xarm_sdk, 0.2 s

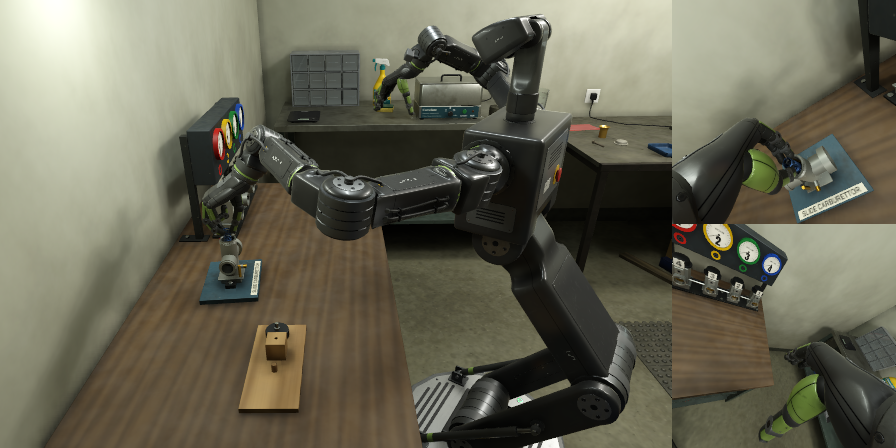R 437 -174 301, 0 0 -100, 100 0 0, 96, tips 15 -12 123, 21 106 124, 4 106 125, -13 107 122, -28 104 102. L 507 470 148, 0 0 -100, -74 -67 1, 9, tips 15 -32 124, 24 -57 126, 7 -56 125, -10 -42 57, -22 -41 52. Base. Camera -254 1115 631, 52 -73 -44, -82 -57 -1
right.set_servo_cartesian([436.9, -173.8, 301.3, -179.9, 0.0, 90.0])
right.set_gripper_position(850)
right.move_thumb(14.9, -12.0, 123.1)
right.move_index(21.1, 105.6, 124.2)
right.move_middle(3.9, 106.3, 125.3)
right.move_ring(-12.5, 106.7, 121.6)
right.move_little(-28.1, 104.3, 102.2)
left.set_servo_cartesian([507.0, 470.3, 147.8, 179.6, 0.0, -48.1])
left.set_gripper_position(83)
left.move_thumb(15.4, -32.3, 124.4)
left.move_index(23.6, -57.0, 125.6)
left.move_middle(6.6, -56.3, 125.1)
left.move_ring(-10.2, -42.3, 56.9)
left.move_little(-21.8, -41.2, 51.9)
base.move(0.0, 0.0, 0.0)

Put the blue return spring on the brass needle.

right.set_servo_cartesian([437.1, -174.2, 301.2, -179.9, -0.1, 90.0])
left.set_servo_cartesian([506.4, 470.1, 141.1, 179.6, 0.0, -48.1])
left.set_gripper_position(0)
left.move_thumb(15.8, -38.8, 122.6)
left.move_index(22.9, -54.2, 124.8)
left.move_middle(6.2, -53.0, 123.6)
left.move_ring(-10.3, -42.5, 56.6)
left.move_little(-21.2, -40.4, 52.7)
base.move(0.0, -0.1, 0.0)
